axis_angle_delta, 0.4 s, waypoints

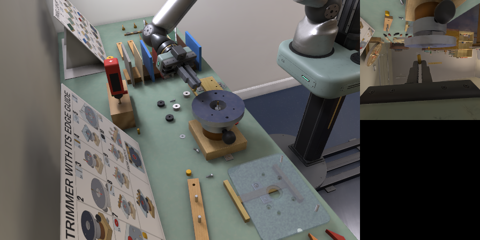R 591 168 183, -25 92 -31, -96 -29 -8, 6. Base. Camera 837 805 641, -22 -72 -66, -94 33 -5

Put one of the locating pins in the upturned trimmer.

position: -4.7 -0.1 -0.1; rotation: 0.87 0.49 -0.04 15.8; gripper: 0.0
base: 0.0 0.0 0.0
